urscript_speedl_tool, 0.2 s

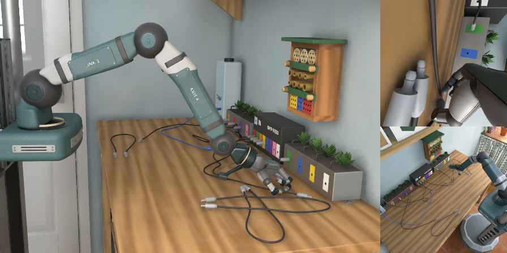R 288 476 1237, 56 62 -55, 71 -1 71, 8, tips 17 28 106, 18 58 108, 6 43 74. Base. Camera 479, 0 22 97, 100 -2 0

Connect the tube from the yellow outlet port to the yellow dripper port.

speedl(in_tool([0.000, 0.000, 0.000, 0.00, 0.00, 0.00]), a=5)
rq_move(238)
set_thumb([0.000, 0.000, 0.000])
set_index([-0.002, 0.007, 0.003])
set_middle([0.000, 0.000, 0.000])
set_base([0.000, 0.000, 0.00])
